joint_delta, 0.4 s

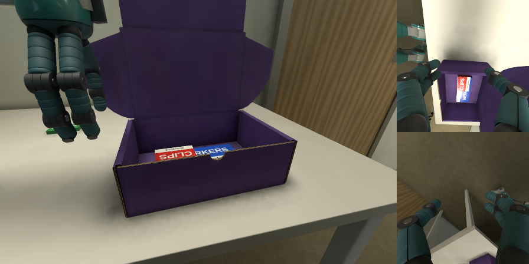R joints 85 122 -83 94 -68 72 16, 342 -618 133, 0 0 -100, -90 44 0, 84, tips 0 -51 146, 12 50 146, -12 50 146. L joints 95 64 -59 125 -88 95 99, 407 143 132, 2 -1 -100, 96 28 2, 83, tips 0 51 146, 12 -50 147, -12 -50 147. Torso joints 414. Base. Head 0 24. Camera 192 0 198, 91 0 -41, 0 -100 0

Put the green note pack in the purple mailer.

R499499499499499499501501t500500500i500500500m500500500 L436618523409492468299501t500500500i500499500m500499500
